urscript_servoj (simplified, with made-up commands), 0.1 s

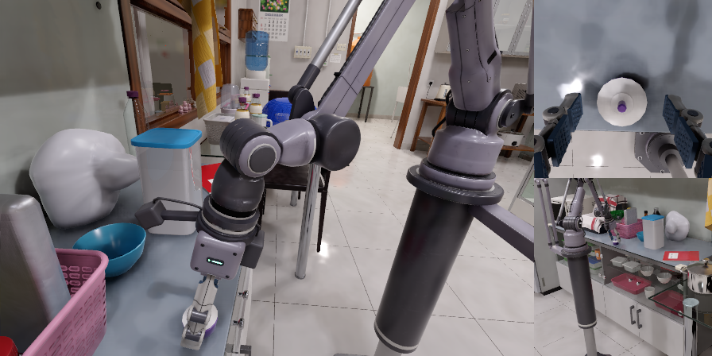R joints -34 46 146 -8 78 34, 462 267 37, 25 0 -97, 1 -100 0, 75. Camera 378 515 342, 2 -92 -39, -100 -5 6
servoj([-0.5850, 0.8016, 2.5553, -0.1395, 1.3627, 0.5912])
rq_move(75)

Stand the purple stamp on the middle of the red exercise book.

servoj([-0.5822, 0.8278, 2.5712, -0.1375, 1.3632, 0.5882])
